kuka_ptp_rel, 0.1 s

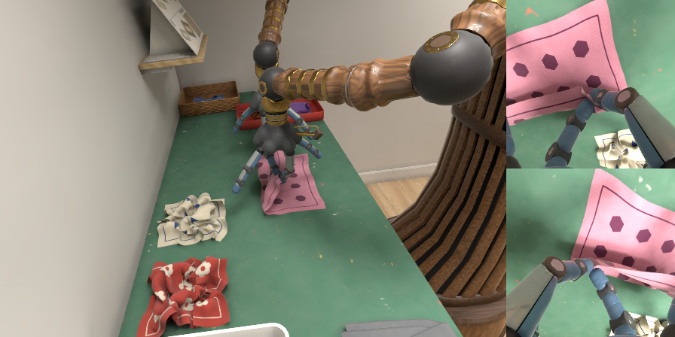R joints 29 84 -122 95 79 -57 6, 649 -103 106, 2 3 -100, 42 91 3, 0, tips 0 -9 178, 140 0 161, 0 11 178, -140 0 161. L joints 41 64 -104 94 62 -78 -3, 653 134 93, 2 -2 -100, -45 89 -3, 0, tips 0 12 180, 146 0 157, 0 -5 172, -146 0 157. Torso joints 483. Base. Camera 731 965 644, 0 -85 -52, -99 7 -10

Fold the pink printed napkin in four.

R: PTP_REL {A1 -0.23, A2 -0.08, A3 -0.61, A4 0.45, A5 -0.35, A6 0.00, A7 0.86}
R: GRIP(0.0)
L: PTP_REL {A1 0.33, A2 -0.31, A3 -0.51, A4 0.47, A5 -0.48, A6 0.04, A7 0.40}
